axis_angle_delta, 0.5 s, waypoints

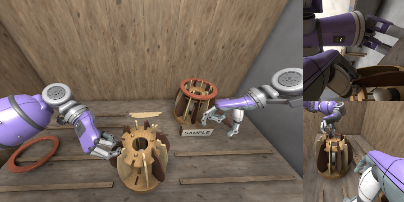R 383 -242 226, -32 26 -91, 55 83 5, 45, tips 15 6 121, 15 88 122, 6 43 74, -10 40 66. L 340 102 209, 9 -71 -70, 97 23 -11, 16, tips 15 -32 124, 24 -63 126, 6 -62 125, -10 -40 65. Base. Camera 147 -4 558, 77 -4 -64, -5 -100 0

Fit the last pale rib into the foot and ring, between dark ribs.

right position: 0.0 0.0 0.0; rotation: 0.16 0.65 0.75 0.1; gripper: 4.5; thumb: 0.0 0.0 0.0; index: 0.0 0.0 0.0; middle: 0.0 0.0 0.0; ring: 0.0 0.0 0.0
left position: -0.5 1.6 2.7; rotation: -0.02 0.72 0.69 0.4; gripper: 1.6; thumb: 0.0 0.0 0.0; index: 0.0 0.0 0.0; middle: 0.0 0.1 0.0; ring: 0.0 0.0 0.0
base: 0.0 0.0 0.0
